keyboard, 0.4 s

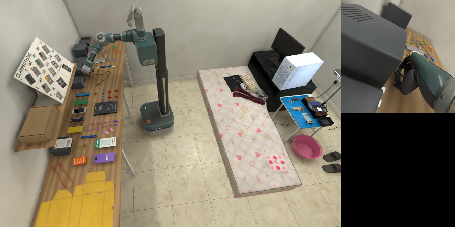R -859 1281 1477, -24 96 14, -8 -16 98, 0, tips 18 36 106, 19 55 108, 6 45 62, -10 44 56, -22 42 51. Base. Camera 1305, -1 80 60, 100 1 0

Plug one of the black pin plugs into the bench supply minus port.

> a5 r1 s1 e1 thumb 0 3 -3 index 1 -2 -3
